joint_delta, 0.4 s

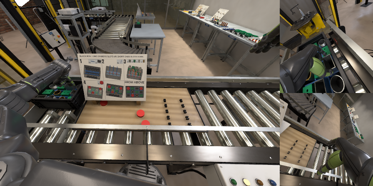R joints 140 64 -92 107 -82 97 -136, 404 -293 435, 0 0 -100, 100 0 0, 96, tips 15 -12 123, 21 106 124, 4 106 125, -13 107 122, -28 104 102. L joints 71 63 -73 61 45 -81 104, 526 637 83, 20 2 -98, 13 -99 1, 36, tips 16 -12 125, 15 -81 125, 7 -45 63, -10 -43 55, -22 -42 50. Torso joints 460. Base. Head 10 47. Camera 102 16 555, 67 12 -73, 17 -98 0

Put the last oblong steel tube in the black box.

R500501500500500500500500t500500500 L495498500498499505503485t502474496i502526495m500500500r500501500l500500500 B500500500
